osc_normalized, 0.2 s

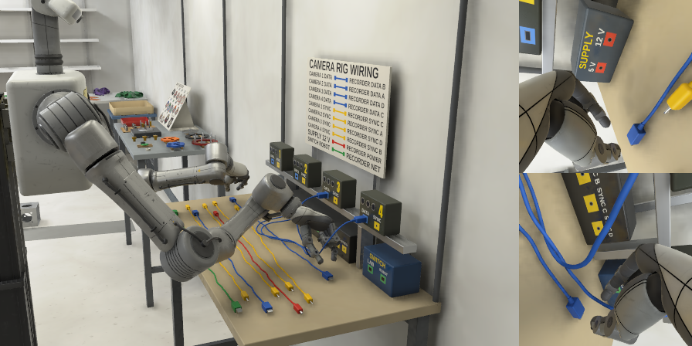R 695 -281 57, 3 -64 -77, 100 5 0, 13, tips 15 30 134, 16 71 135, 7 47 80, -11 44 71. L 665 410 57, -3 64 -76, -100 -5 0, 13, tips 15 -30 135, 17 -72 136, 7 -47 80, -11 -44 71. Base. Camera 57 -1441 652, 35 90 -27, 93 -36 0

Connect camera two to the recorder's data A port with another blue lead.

[0.001, -0.004, -0.006, 0.000, 0.000, 0.000, 0.75, 0.000, 0.000, 0.000, 0.000, 0.000, 0.000, 0.000, 0.000, 0.000, 0.000, 0.000, 0.000, -0.002, -0.001, -0.009, 0.005, -0.001, 0.011, 0.75, 0.000, 0.000, 0.000, 0.000, 0.000, 0.000, 0.000, 0.000, 0.000, 0.000, 0.000, 0.000, 0.000, 0.000, 0.000]
